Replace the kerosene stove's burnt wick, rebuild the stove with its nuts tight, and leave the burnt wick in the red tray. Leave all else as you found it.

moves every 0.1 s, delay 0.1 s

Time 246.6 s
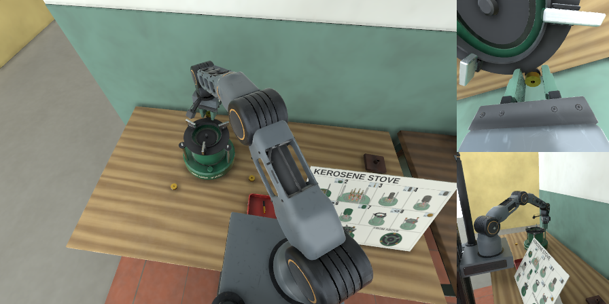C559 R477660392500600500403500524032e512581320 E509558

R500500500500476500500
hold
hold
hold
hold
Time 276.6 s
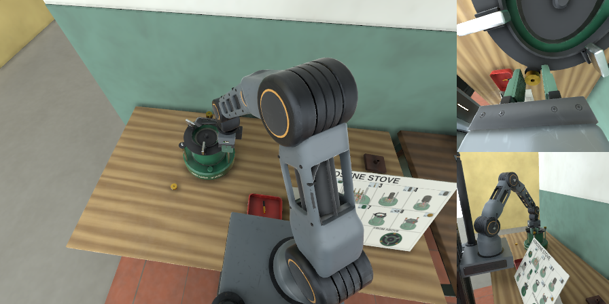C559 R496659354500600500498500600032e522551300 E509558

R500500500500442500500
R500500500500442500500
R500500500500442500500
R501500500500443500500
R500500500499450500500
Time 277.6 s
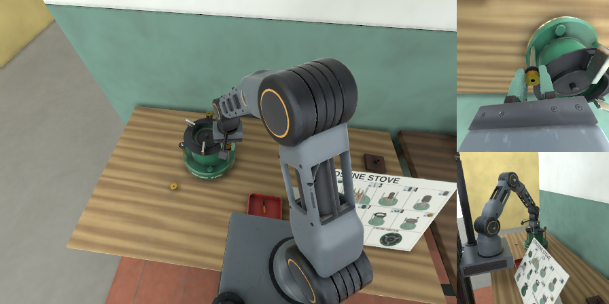C559 R496659354500600500400500495024e522551300 E509558

hold
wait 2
R501500500500517500500
R501500500500535500500
R501500500500547499500
R500500500500554499500
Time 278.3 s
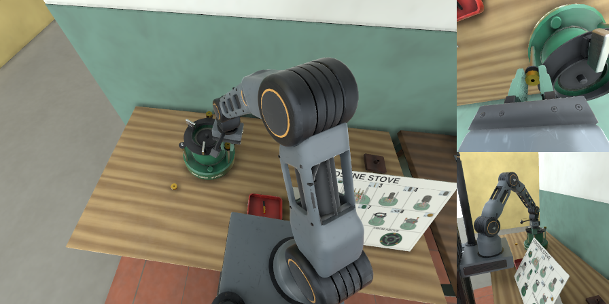C559 R496659354499600500404500530023e522551300 E509558

R500500500500558499500
R500500500500558499500
R501500500500558499500
R501500500500558499500
R501500500500558499500
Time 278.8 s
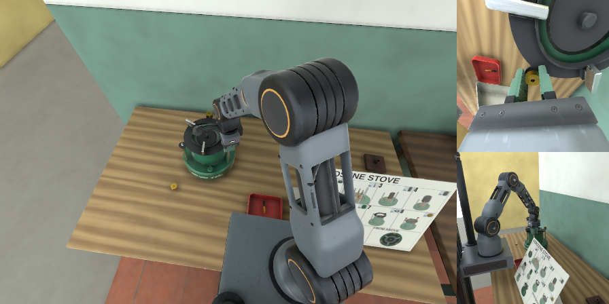C559 R496659354499600500483500599023e522551300 E509558

R501500500500558499500
R500500500500558499500
R500500500500558499500
R500500500500559499500
R501500500500559499500
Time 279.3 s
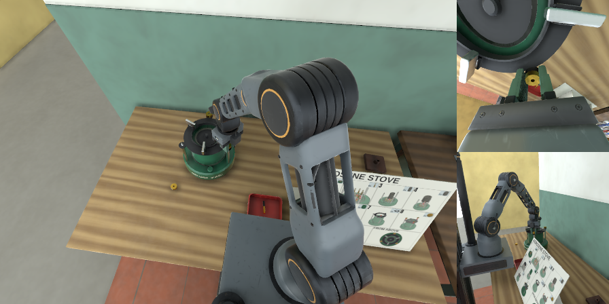C559 R496659354499600501581500559023e522551300 E509558

R501500500500558499500
R501500500500558499500
R501500500500558499500
R501500500500558499500
R501500500500558499500
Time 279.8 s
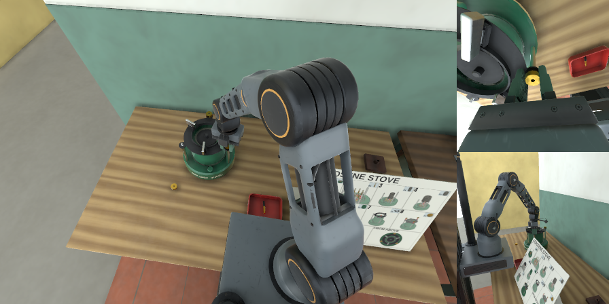C559 R496659354500600500589501454023e522551300 E509558

R501500500500558499500
R501500500500558499500
R501500500500559499500
R501500500500559499500
R501500500500557499500
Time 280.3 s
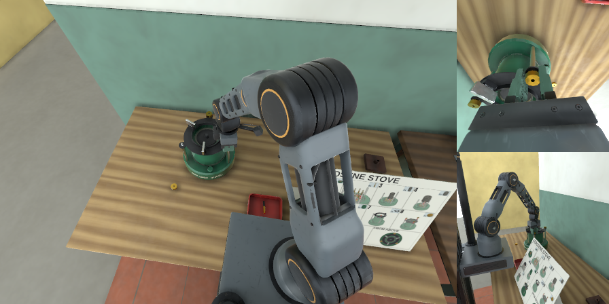C559 R496659354500600500498500400023e522551300 E509558

R501500500500550500500
R501500500500541500510
R501500500500523499509
R501500500500507499500
R501500500500501500500
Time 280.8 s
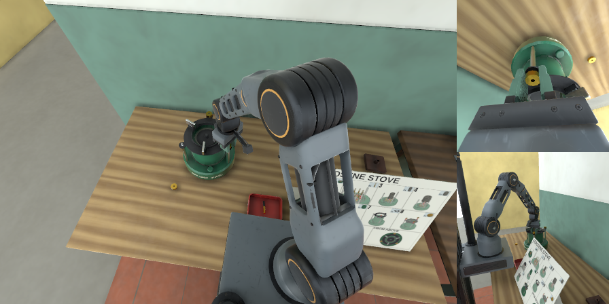C559 R496659354500600500433500426027e522551300 E509558

hold
hold
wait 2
R500500500500483500500
R500500500500465500500
R500500500499453500500
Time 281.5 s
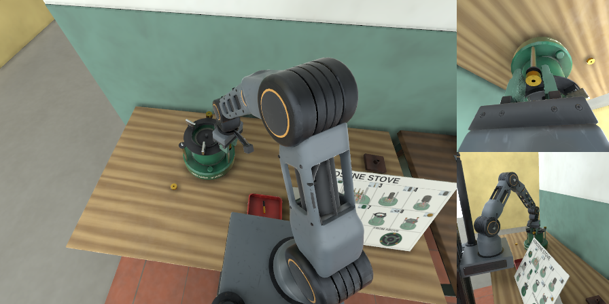C559 R497659354500600500441500419032e522551300 E509558

R500500500499446500500
R500500500500443500500
R500500500500442501500
R500499500499442501500
R500499500500442500500
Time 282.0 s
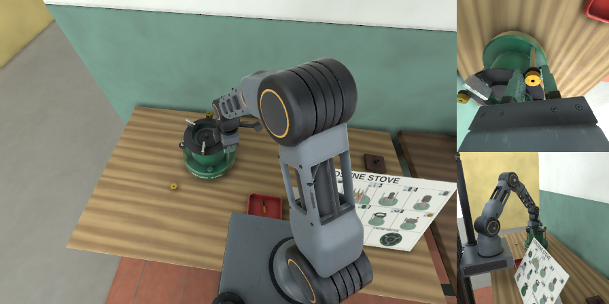C559 R496660354500600500537500407032e522551300 E509558

R500500500500442500500
R500500500500442500500
R500500500499442500500
R500500500499441500500
R500500500500441501500
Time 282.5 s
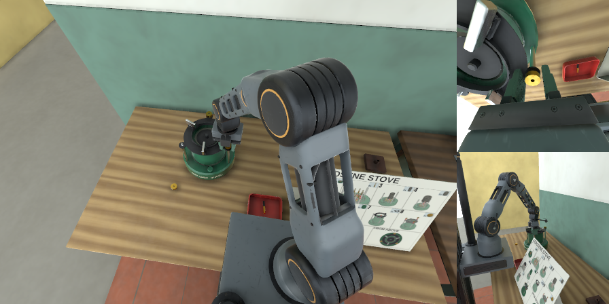C559 R496659354500600500600500492032e522551300 E509558

R500500500500442501500
R501500500500442500500
R500500500500442500500
R500500500500442500500
R500500500500441500500
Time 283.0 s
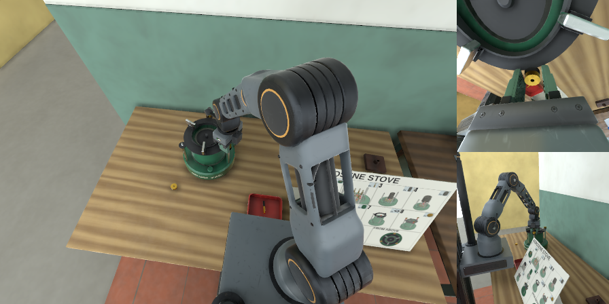C559 R496659354500600500552500586032e522551300 E509558

R500500500499442500500
R500500500499442500500
R500500500500442500500
R500500500500442501500
R500500500500442501500
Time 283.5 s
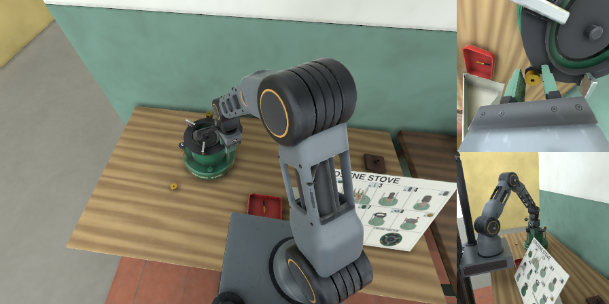C559 R496659354500600500437500577032e522551300 E509558

R501500500500443500500
R500500500500449500500
R500499500500459500468
R500500500500477500500
hold
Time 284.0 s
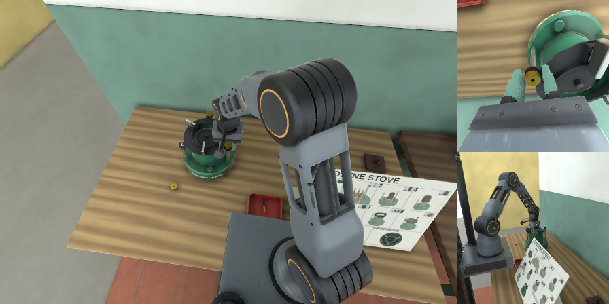C559 R496659354500600500400500501032e522551300 E509558

R500500500
R500500500500500500500
hold
hold
hold
R501500500500517500500
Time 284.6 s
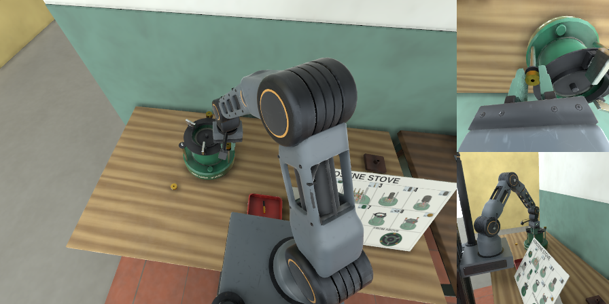C559 R496660354500600500400500495023e522551300 E509558

R501500500500535500500
R501500500500547500500
R500500500500554500500
R500500500500557500500
R500500500500558500500
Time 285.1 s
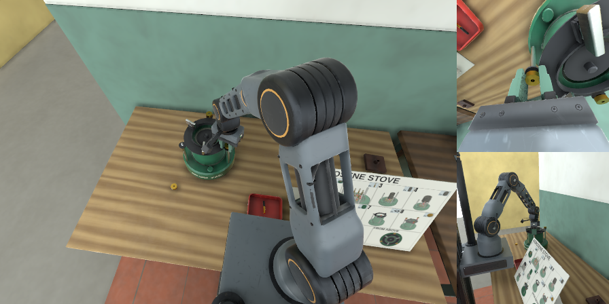C559 R496660354500600500418500558023e522551300 E509558

R500500500500559499500
R500500500500558499500
R500500500500558499500
R500500500500558499500
R500500500500558499500
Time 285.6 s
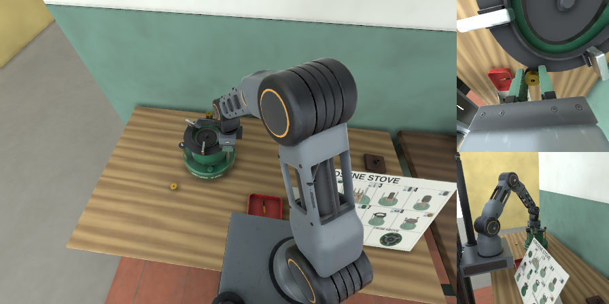C559 R496660354499600500516500599023e522551300 E509558

R500500500500558499500
R500500500500558499500
R500500500500558499500
R500500501500558499500
R501500501500559499500
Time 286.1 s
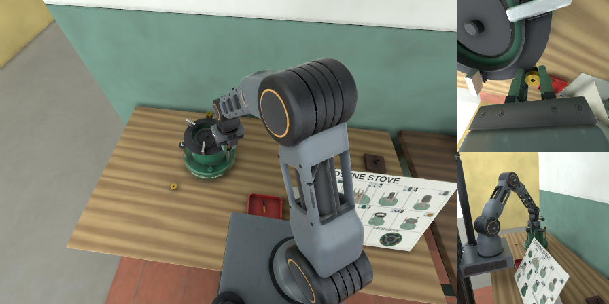C559 R496660354499600500595501530023e522551300 E509558

R501500501500559499500
R501500500500558499500
R501500500500558499500
R501500500500558499500
R501500500500558498500
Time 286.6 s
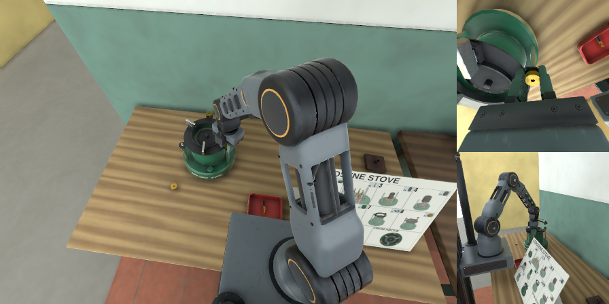C559 R496660354499600500569501427023e522551300 E509558

R501500500500558498500
R501500500500558499500
R501500500500557500500
R501500500500551499500
R501500500500541499510
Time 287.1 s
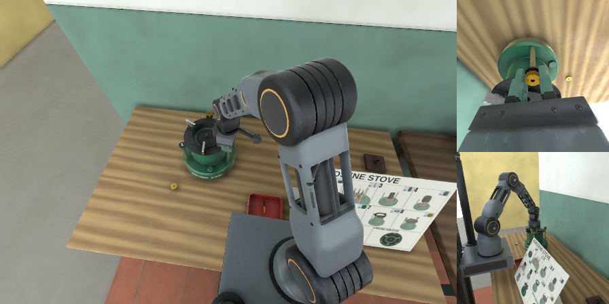C559 R496660354500600500466500406023e522551300 E509558

R501500500500523500509
R501500500500508500500
hold
hold
hold
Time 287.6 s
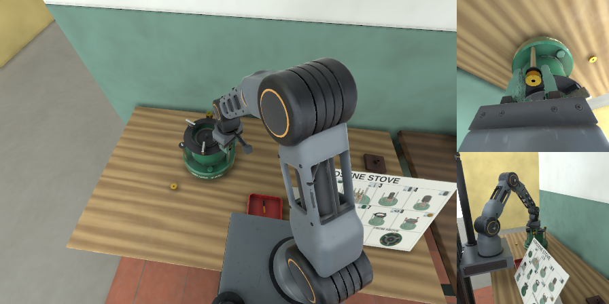C559 R497660354500600500433500426032e522551300 E509558

hold
hold
R500499500500483500500
R500499500500465500500
R500500500500453500500
R500500500500446500500
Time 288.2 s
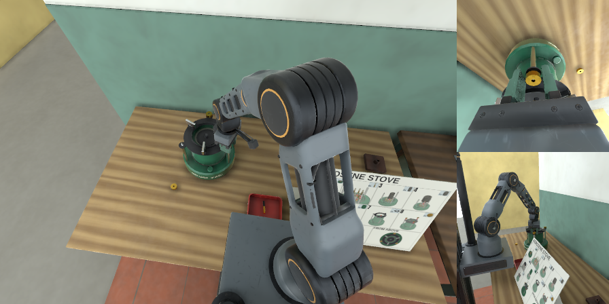C559 R496660354500600500462500407032e522551300 E509558

R500500500499442500500
R500500500499441500500
R500500500500442501500
R500500500500442501500
R500500500500442500500
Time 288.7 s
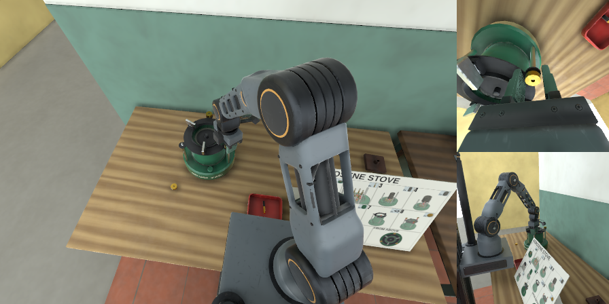C559 R496660354500600500565500424032e522551300 E509558

R500500500500442500500
R500500500499442500500
R500500500499442500500
R500500500500442500500
R500500500500441501500
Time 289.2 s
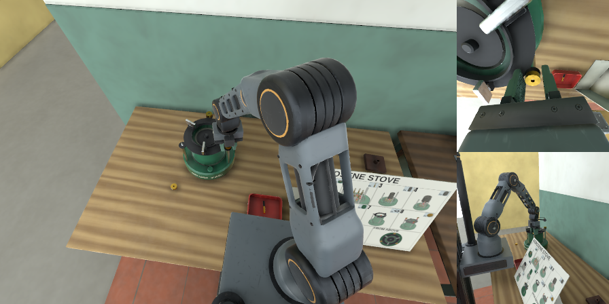C559 R496660354500600500597500525032e522551300 E509558

R500500500500441500500
R501500500500442500500
R500500500499442500500
R500499500499442500500
R500500500500442500500
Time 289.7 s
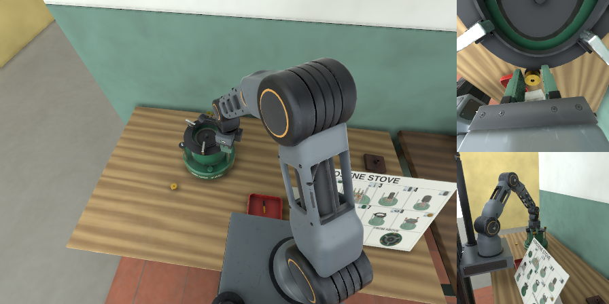C559 R496660354500600500520500598032e522551300 E509558

R500500500500442501500
R500500500500442501500
R501500500500442500500
R500500500500442500500
R500500500500443500500
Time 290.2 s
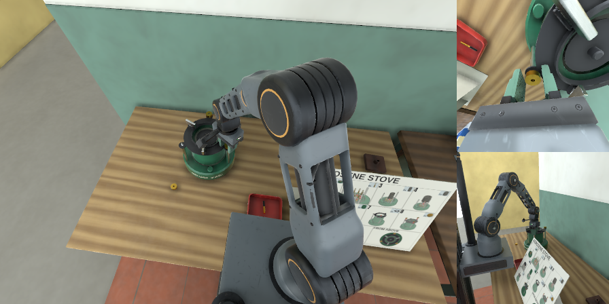C559 R496660354500600500421500562032e522551300 E509558

R500500500500450500500
R500500500499459500468
R500499500500476500500
hold
hold
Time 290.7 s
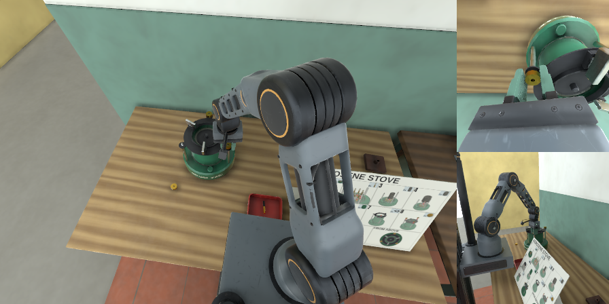C559 R496660354500600500400500495024e522551300 E509558

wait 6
R501500499
hold
hold
R501500499500517500500
R501500499500535500500
R501500499500547500500
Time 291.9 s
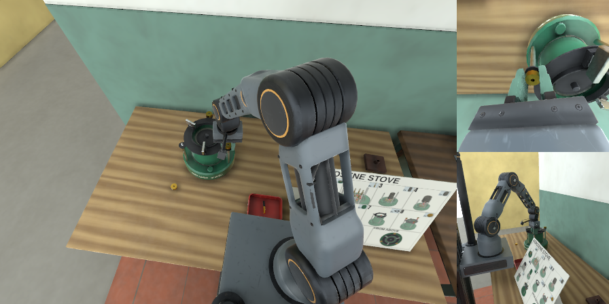C559 R496660354500600500401500513023e522551300 E509558

R501500499500555500500
R501500499500558500500
R501500499500559500500
R501500499500559500500
R500500499500559499500
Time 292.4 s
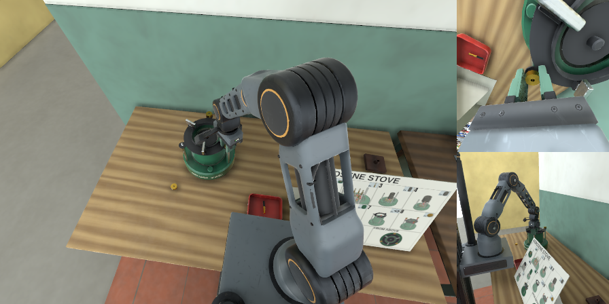C559 R497660354500600500451500587023e522551300 E509558

R500500499500559499500
R500500500500559499500
R501500500500558499500
R501500500500558499500
R501500500500558499500
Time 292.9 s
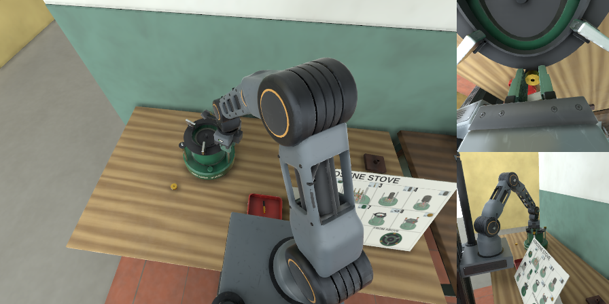C559 R496660354500600500557500582023e522551300 E509558

R501500500500558499500
R501500500500558499500
R501500500500558499500
R501500500500558499500
R501500500500559499500
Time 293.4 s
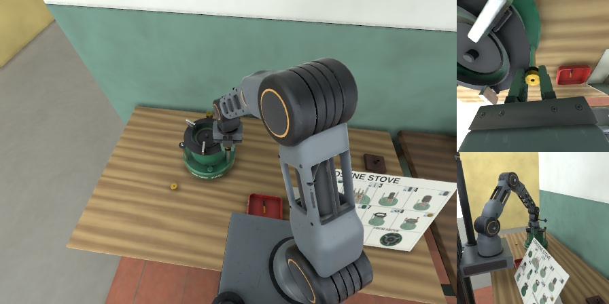C559 R496660354499600500599501486023e522551300 E509558

R501500500500558499500
R501500500500558499500
R502500500500558498500
R502500500500558499500
R502500500500558499500
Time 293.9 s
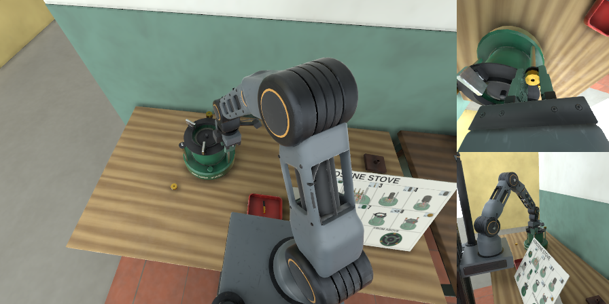C559 R496660354499600501531501405023e522551300 E509558

R502500500500557499500
R502500499500551499500
R502500499500541499510
R502500499499523499509
hold
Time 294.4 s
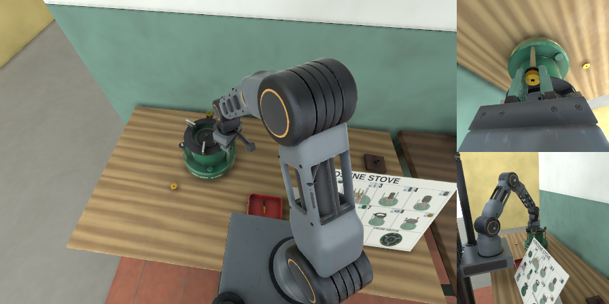C559 R496660354500600501438500421023e522551300 E509558

R502500499500501500500
hold
hold
hold
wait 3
R499500500
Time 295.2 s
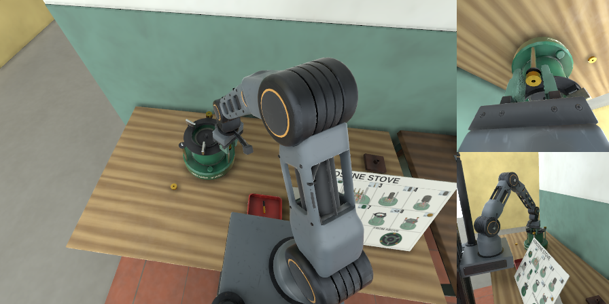C559 R497660354500600500433500426032e522551300 E509558

hold
hold
hold
R500500500500483500500
R500500500500465500500
R500500500500453500500
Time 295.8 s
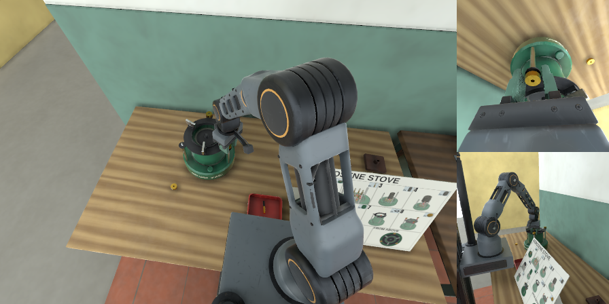C559 R496660354500600500441500419032e522551300 E509558

R500500500500446500500
R500500500499443500500
R500500500499442500500
R500500500500442500500
R501500500500442501500
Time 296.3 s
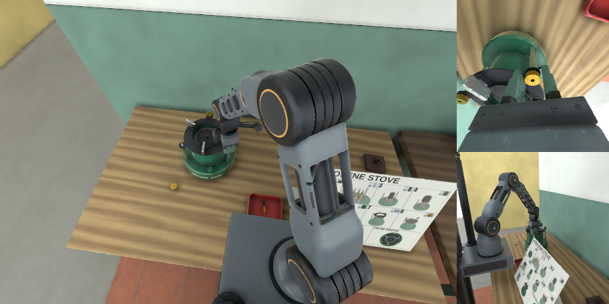C559 R496660354500600500547500412032e522551300 E509558

R501500500499442501500
R500500501500442500500
R500500500500442500500
R500500499500442500500
R500500500500441500500
